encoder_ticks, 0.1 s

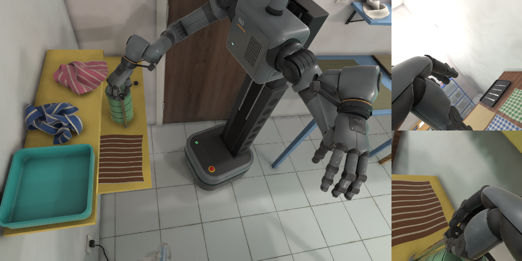R joints 35 31 -35 102 29 -74 29, 640 -92 232, 4 2 -100, 94 33 5, 17, tips 16 28 123, 25 61 124, 6 63 124, -13 40 61. L joints -14 63 61 135 40 -97 39, 357 579 579, 36 35 -86, -61 -61 -50, 96, tips 17 13 122, 29 -106 123, 6 -107 125, -18 -107 121. Torso joints 717. Base. Camera 768 619 1026, -36 -45 -82, -88 45 14
2451,2405,1654,3207,2381,1209,2382,17,16,28,123,25,61,124,6,63,124,-13,40,61,1885,2765,2743,3580,2505,940,2489,96,17,13,122,29,-106,123,6,-107,125,-18,-107,121,717,0,0,2048

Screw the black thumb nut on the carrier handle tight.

2447,2377,1639,3206,2287,1166,2493,2,18,38,121,24,54,122,6,57,121,-13,41,58,1885,2765,2744,3581,2505,940,2489,96,17,13,122,29,-106,123,6,-107,125,-18,-107,121,717,0,0,2048
